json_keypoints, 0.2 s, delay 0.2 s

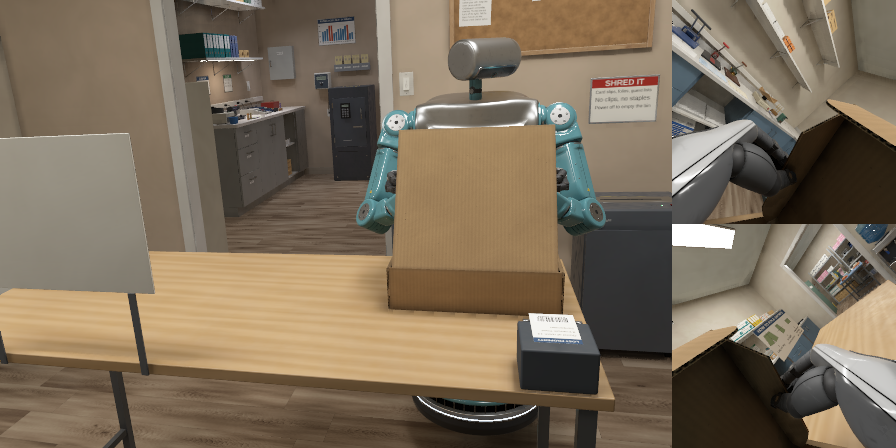R 566 -163 252, 98 20 1, 20 -98 1, 0, tips 15 42 124, 20 55 125, 3 55 126. L 568 163 251, 98 -20 1, -20 -98 0, 0, tips 15 -42 123, 20 -55 125, 4 -55 124. Base. Camera 1906 21 536, -93 -25 -27, -24 97 -7
{"right": {"points": [448.6, -186.9, 250.5, 564.3, -153.4, 252.3, 568.2, -173.0, 252.4], "thumb": [15.4, 42.1, 124.2], "index": [20.5, 54.6, 124.9], "middle": [2.8, 55.0, 125.7]}, "left": {"points": [450.0, 186.7, 249.3, 565.7, 153.4, 250.8, 569.6, 173.0, 250.8], "thumb": [14.6, -41.9, 123.4], "index": [19.6, -55.3, 125.5], "middle": [4.3, -55.3, 124.4]}, "base": [0.0, 0.0, 0.000]}

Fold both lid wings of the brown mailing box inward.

{"right": {"points": [427.1, -185.2, 217.4, 542.3, -150.2, 217.3, 546.5, -169.8, 217.4], "thumb": [19.5, 69.8, 111.1], "index": [19.7, 38.1, 117.9], "middle": [4.7, 42.9, 118.9]}, "left": {"points": [427.0, 184.9, 215.3, 542.2, 149.8, 215.0, 546.4, 169.4, 214.9], "thumb": [19.3, -66.9, 111.4], "index": [19.1, -35.4, 116.4], "middle": [4.8, -47.7, 120.8]}}
